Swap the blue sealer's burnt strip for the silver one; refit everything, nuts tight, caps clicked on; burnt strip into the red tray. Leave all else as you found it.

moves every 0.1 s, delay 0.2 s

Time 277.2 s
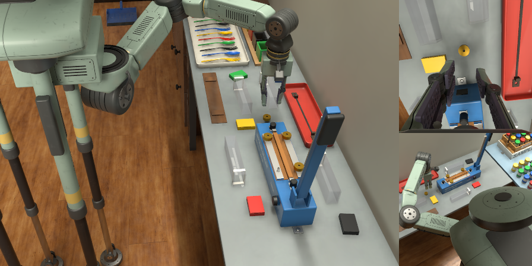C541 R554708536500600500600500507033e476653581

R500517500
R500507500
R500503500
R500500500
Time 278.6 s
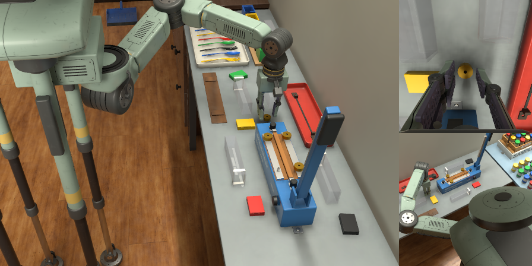C541 R554723537500600500599500511033e476659583

hold
hold
R500499500500500500481
hold
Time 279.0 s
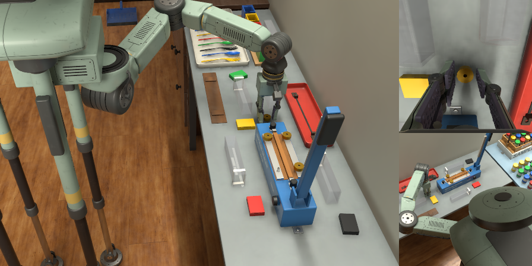C541 R554725537500600500599500511033e476659583

hold
hold
hold
hold
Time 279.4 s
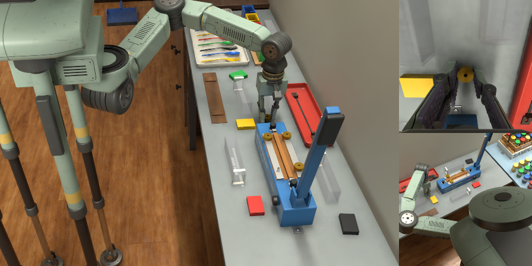C541 R554725537500600500599500511023e476659583

hold
hold
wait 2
R500494500
R500487500
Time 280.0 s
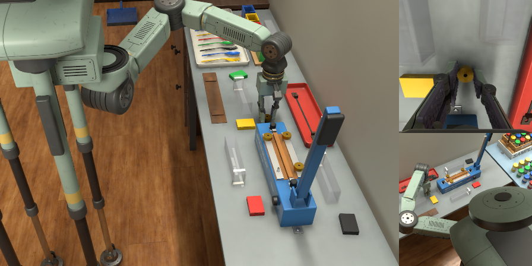C541 R554725537500600500599500511023e476659583

R500475500
R500465499500499500500
R500458496500494500500
R500459489500487500500
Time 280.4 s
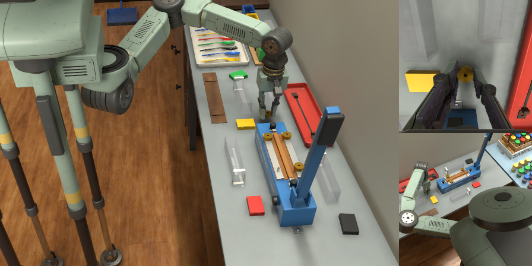C541 R554719537500600500599500511023e475657583

R499466474500471500500e510481488
R499477461500456501500e516486486
R499488455500449501500
R499493452500445500500
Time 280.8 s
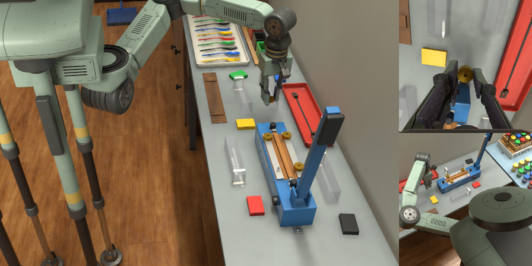C541 R554702532501600500594500533023e477648579

R498496453500445500500e519486480
R498497455500447500500e522499484
R498497455499447500500e524502483
R499496455500447499500e524503481
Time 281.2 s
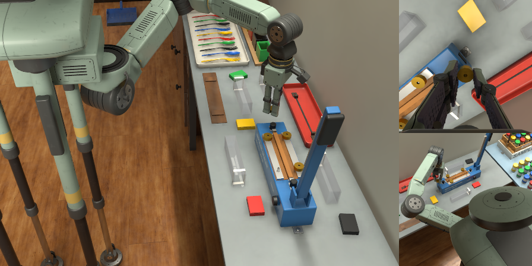C541 R553699512500600501544499590023e484640571

R499495455500447499500e526505479
R499496454499447500500e528509478
R498496454499446500500e527507475
R498496453500446500500e526505472
